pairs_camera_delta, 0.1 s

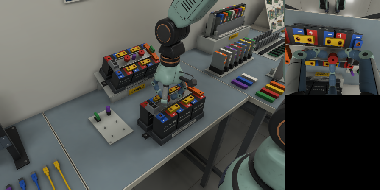R 86 18 718, 1 79 61, -97 16 -18, 28, tips 0 -22 133, 19 11 133, -19 11 133. Base. Camera 584, -1 -79 -62

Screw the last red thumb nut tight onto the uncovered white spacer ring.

position x=+0 y=+0 z=+0 rotation rx=-0.3 ry=-22.1 rz=-17.4 grip=+1 thumb thumb_x=+0 thumb_y=-1 thumb_z=+0 index index_x=+0 index_y=+0 index_z=+0 middle middle_x=+0 middle_y=+0 middle_z=+0
